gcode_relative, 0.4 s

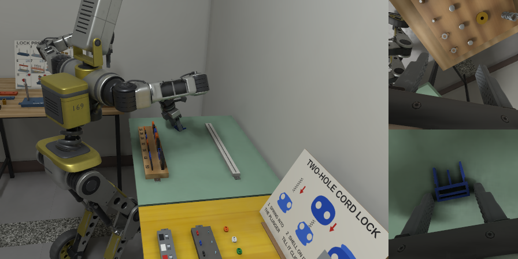R 468 -87 19, 38 -9 -92, -23 -97 1, 59. L 381 410 223, 0 0 -100, 98 17 0, 70. Base. Camera -660 -1143 790, 69 57 -45, 66 -74 7

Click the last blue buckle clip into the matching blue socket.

T1 G91 G1 X0.9 Y-0.4 Z-2.3 A0.4 B-0.2 C0.0 S18.7
